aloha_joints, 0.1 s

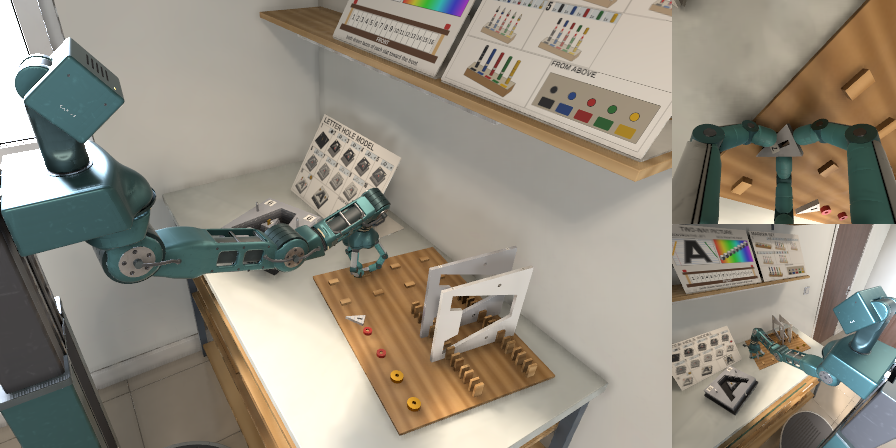R joints -6 61 42 30 -102 96, 653 86 851, 2 -18 -98, 10 -98 18, 22, tips 0 -18 135, 18 10 136, -17 10 135. Torso joints 564. Base. Camera 55 -792 1713, 42 72 -55, 87 -50 1
[-0.101, 1.066, 0.737, 0.530, -1.773, 1.680, 0.15, 0.000, -0.018, 0.135, 0.018, 0.010, 0.136, -0.017, 0.010, 0.135, 0.564, 0.000, 0.000, 0.000]

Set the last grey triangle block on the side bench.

[-0.101, 1.065, 0.733, 0.530, -1.770, 1.679, 0.05, 0.000, -0.014, 0.134, 0.010, 0.005, 0.131, -0.011, 0.006, 0.132, 0.564, 0.000, 0.000, 0.000]
